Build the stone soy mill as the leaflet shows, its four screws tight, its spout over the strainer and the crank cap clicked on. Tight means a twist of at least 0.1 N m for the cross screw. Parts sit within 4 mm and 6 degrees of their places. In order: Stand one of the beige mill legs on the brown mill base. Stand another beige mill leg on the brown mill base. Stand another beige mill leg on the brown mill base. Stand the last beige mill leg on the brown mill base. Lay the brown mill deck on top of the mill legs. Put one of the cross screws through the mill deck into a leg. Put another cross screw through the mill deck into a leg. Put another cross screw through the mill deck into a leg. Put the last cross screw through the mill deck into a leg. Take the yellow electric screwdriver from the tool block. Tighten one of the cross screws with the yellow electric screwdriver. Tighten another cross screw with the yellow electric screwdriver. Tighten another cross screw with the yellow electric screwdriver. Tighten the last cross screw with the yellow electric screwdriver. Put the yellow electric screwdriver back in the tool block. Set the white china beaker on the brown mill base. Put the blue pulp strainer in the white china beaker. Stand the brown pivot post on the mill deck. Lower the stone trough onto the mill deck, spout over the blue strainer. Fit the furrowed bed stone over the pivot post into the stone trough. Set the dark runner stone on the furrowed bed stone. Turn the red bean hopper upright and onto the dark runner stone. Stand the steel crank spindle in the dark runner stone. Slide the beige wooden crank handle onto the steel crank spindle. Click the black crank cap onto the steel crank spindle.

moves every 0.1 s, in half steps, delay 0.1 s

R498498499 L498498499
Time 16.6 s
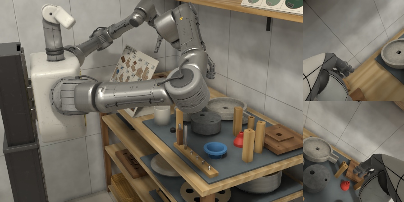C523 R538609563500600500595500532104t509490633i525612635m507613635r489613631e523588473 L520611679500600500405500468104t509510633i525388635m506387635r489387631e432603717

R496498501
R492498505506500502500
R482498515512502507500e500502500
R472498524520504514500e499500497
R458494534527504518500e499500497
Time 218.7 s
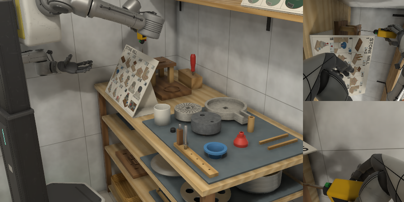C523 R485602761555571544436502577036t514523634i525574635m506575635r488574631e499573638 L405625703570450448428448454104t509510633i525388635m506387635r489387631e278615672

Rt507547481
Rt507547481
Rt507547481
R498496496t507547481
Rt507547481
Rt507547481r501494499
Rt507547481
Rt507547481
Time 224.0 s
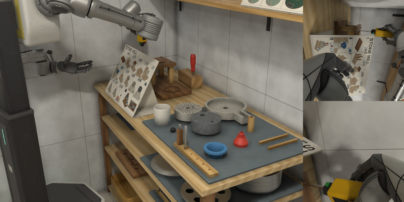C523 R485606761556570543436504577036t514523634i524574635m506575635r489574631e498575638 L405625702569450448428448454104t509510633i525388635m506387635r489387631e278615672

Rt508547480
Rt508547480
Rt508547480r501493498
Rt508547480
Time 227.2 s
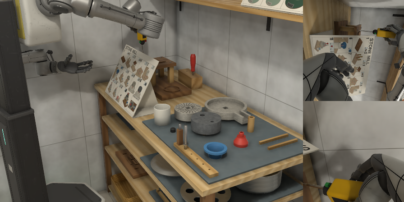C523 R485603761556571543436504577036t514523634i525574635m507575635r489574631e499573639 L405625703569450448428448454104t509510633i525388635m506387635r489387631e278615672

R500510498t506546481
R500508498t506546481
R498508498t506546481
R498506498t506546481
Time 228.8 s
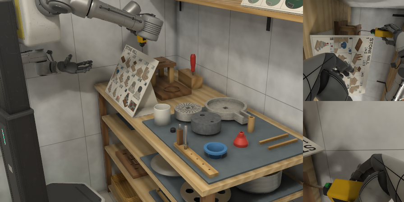C523 R484606761556571544435504576036t514522634i525573635m507574634r489574631e498576638 L405625703569450448428448454104t509510633i525388635m506387635r489387631e278615672

R502516496t506547481r500494499
Rt506548480i497477492
Rt507548481
Rt507548481m499488497
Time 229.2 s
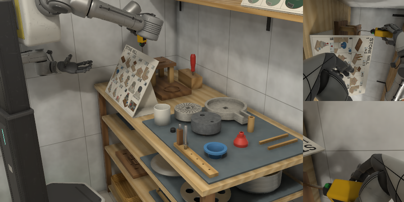C523 R484607761555570545434504575036t514521634i525573634m507574634r489574631e498575638 L405625702569450448428448454104t509510633i525388635m506387635r489387631e278615672

Rt507548481r500494498
Rt507548481
R504516498t507548480
Rt507548481
Rt507548481
Rt507548481
Rt507548481
R502516498t507548481
Rt507548481
Rt507548481
Rt507548481
R502514498498504502500t507548481
R502508496500498502500t507548481
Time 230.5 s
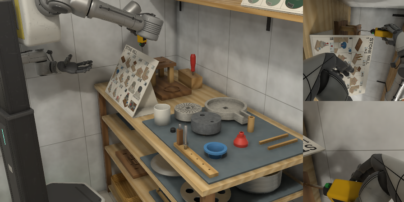C523 R485607761555570544435504576036t514521634i524573634m506574634r488574631e498575638 L405625702569450448428448454104t509510633i525388635m506387635r489387631e278615672

R502504496500494502500t507548481
R502500496500494502500t507548480
R502498498498494502500t507548480
R500496498500494502500t507548480
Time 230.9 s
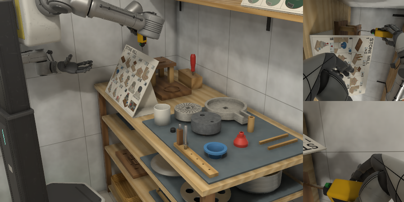C523 R485606761552571547431503572036t514522634i524573635m506574635r488574631e500572637 L405625703570451448428448454104t509510633i525388635m506387635r489387631e278615672

R500494498500494500500t507547480
R500490496500492500500t507547481
R498486498500492500500t507547481
R498482496502494500500t507547481m500487496
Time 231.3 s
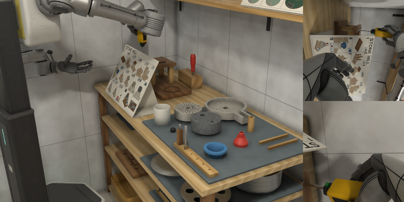C523 R485606761550571549427503569036t514523634i524574635m506575635r488574631e501570636 L405625703570450448428448454104t509510633i525388635m506387635r489387631e278615672

R500478500t507547481
R511466507500502500500t507547481
R525462516498512500500t507547481
R545464528500522500500t507547480i498475491
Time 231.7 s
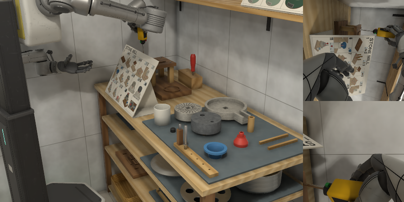C523 R486602762549571551426503567036t514523634i524574635m507575635r488574631e502566636 L405625703569450448428448454104t509510633i525388635m506387635r489387631e278615672

R559474539500530500500t507547480
R568484543500536500500t507547481
R569494538500536498500t507547481
R565504533502532498500t507547481
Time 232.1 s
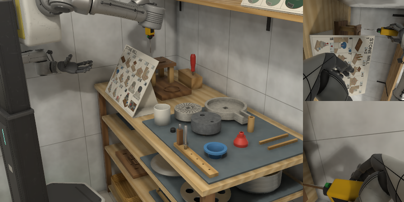C523 R499597769557572539441503581036t514523634i525574635m507575635r488574631e500565644 L405625703570450448428448454104t509510633i525388635m506387635r489387631e278615672

R556514523502526498500t507547480
R537524513502518498500t507547480
R518522504500510498500t507547480
Rt507547480
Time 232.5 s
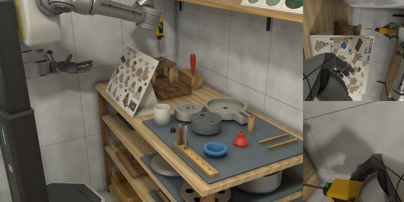C523 R511600774564572528457503590036t514523634i525574635m507575635r489574631e496568651 L405625703570450448428448454104t509510633i525388635m506387635r489387631e278615672

R498500498t507547480
Rt507547480
Rt507547480
R498498498502500500500t507547480
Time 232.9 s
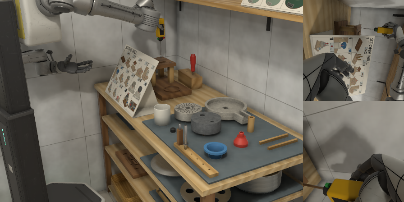C523 R512602774565572526459504591036t514523634i525574635m507575635r489574631e495569652 L405625703569450448428448454104t509510633i525388635m506387635r489387631e278615672

R498500498t507547480
R498502498500500502500t507547480
R498502498t507547480
R498500498t507547480
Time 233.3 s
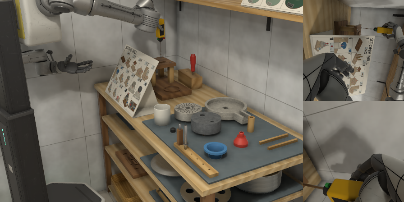C523 R512603775564572527459503591036t514523634i525574635m507575635r489574631e495569652 L405625703569450448428448454104t509510633i525388635m506387635r489387631e278615672

Rt507547480
Rt507547480
Rt507547480
Rt507547480
R498498498t507547480
R500500498t507547480
R500500498500500502500t507547480
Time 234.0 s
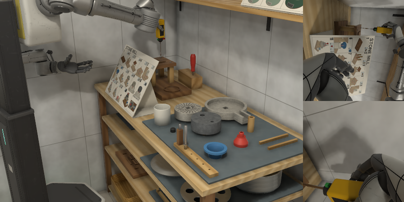C523 R512603775564572527459503591036t514523634i525574635m507575635r489574631e495570652 L405625703569450448428448454104t509510633i525388635m506387635r489387631e278615672

R498500496t507547481m499487495
R498500496t507547481
R498502496t507547480
R498504498t507547481
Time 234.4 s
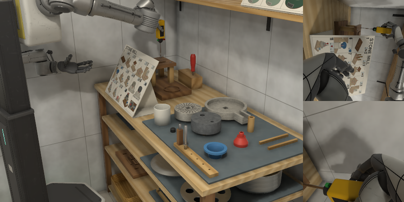C523 R512604775563573527459503591036t514523634i525574635m506575635r488574631e495570652 L405625703569450448428448454104t509510633i525388635m506387635r489387631e278615672

R498506498t507547481
R498508498t507547481
R498512498t507547481
R500514498t507547481
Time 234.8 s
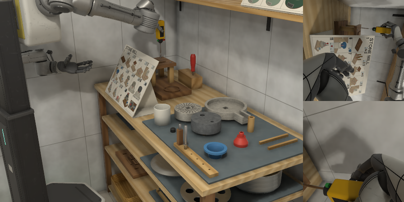C523 R512605775564572527459503591036t514522634i525574635m506575634r488574631e495571652 L405625702569450448428448454104t509510633i525388635m506387635r489387631e278615672

Rt507547480m500487496
Rt507547480r501494499
Rt507547480
Rt507547481
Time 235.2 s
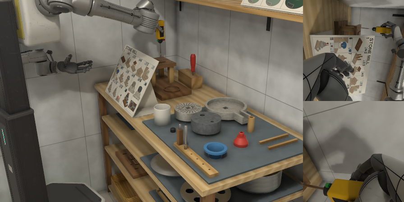C523 R512605775564572527458503591035t514523634i525574635m506575634r489574631e494571652 L405625702569450448428448454104t509510633i525388635m506387635r489387631e278615672

Rt507547481
Rt507547481r500493498
R500514496t507547481
R500516496t507547481
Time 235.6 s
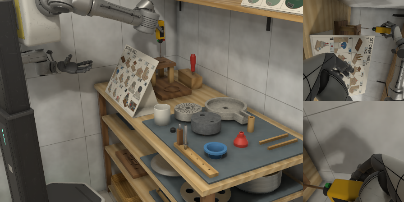C523 R512605775564572527458503591036t514523634i525574635m507575634r489574631e494571652 L405625703569450448428448454104t509510633i525388635m506387635r489387631e278615672

Rt507547481
R502518498t507547481
Rt507547481
R502518498t507547481
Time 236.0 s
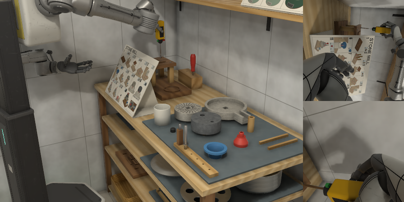C523 R512605775564572527458503591036t514522634i525574635m507575634r489574631e494571652 L405625702569450448428448454104t509510633i525388635m506387635r489387631e278615672

Rt507547481
R502518498t507547481
Rt507547481
Rt507547481
